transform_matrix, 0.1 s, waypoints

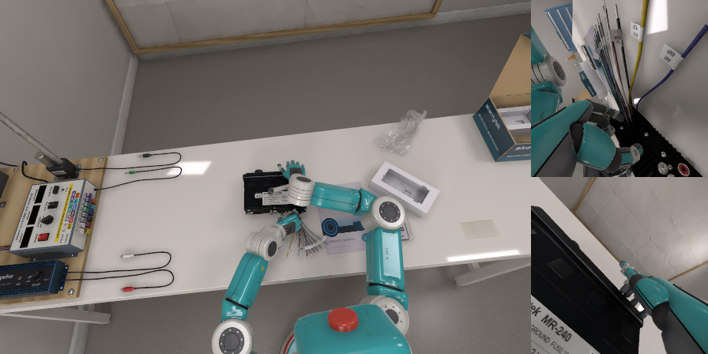R 435 -325 48, 19 -6 -98, 61 -77 17, 0, tips 42 63 53, 15 54 69, 3 60 74, -8 54 70, -21 45 60. L 369 -238 37, 58 -59 -56, 75 66 9, 21, tips 10 -10 82, 11 -52 82, 4 -29 49, -7 -26 44, -14 -26 40. Camera 181 4 808, 36 -33 -87, -77 -64 -7
right matrix: 0.768 0.610 0.195 0.435 0.630 -0.774 -0.062 -0.325 0.113 0.170 -0.979 0.048; gripper: 0.000; thumb: 0.042 0.063 0.053; index: 0.015 0.054 0.069; middle: 0.003 0.060 0.074; ring: -0.008 0.054 0.070; little: -0.021 0.045 0.060
left matrix: -0.317 0.751 0.580 0.369 0.473 0.655 -0.589 -0.238 -0.822 0.087 -0.563 0.037; gripper: 0.021; thumb: 0.010 -0.010 0.082; index: 0.011 -0.052 0.082; middle: 0.004 -0.029 0.049; ring: -0.007 -0.026 0.044; little: -0.014 -0.026 0.040

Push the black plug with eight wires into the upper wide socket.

right matrix: 0.770 0.610 0.189 0.432 0.629 -0.774 -0.067 -0.321 0.105 0.170 -0.980 0.046; thumb: 0.042 0.064 0.052; index: 0.016 0.052 0.068; middle: 0.003 0.039 0.066; ring: -0.008 0.041 0.065; little: -0.022 0.046 0.061
left matrix: -0.311 0.736 0.601 0.375 0.465 0.669 -0.579 -0.242 -0.829 0.099 -0.551 0.035; gripper: 0.022; index: 0.008 -0.052 0.083; middle: 0.004 -0.029 0.050; ring: -0.006 -0.026 0.043; little: -0.014 -0.026 0.039
